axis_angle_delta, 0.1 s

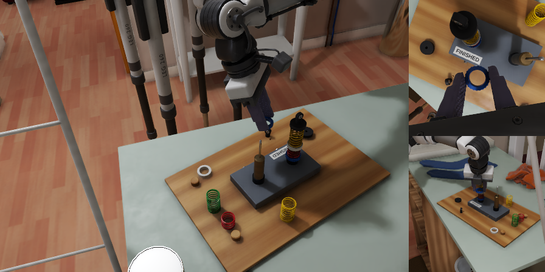R 640 -168 139, 31 20 -93, 56 -83 0, 32. Base. Camera 1026 -535 624, -61 35 -71, 56 83 -8

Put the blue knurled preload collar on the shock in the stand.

position: 1.2 -1.5 2.3; rotation: 0.00 0.00 1.00 16.0; gripper: 2.7
base: 0.0 0.0 0.0
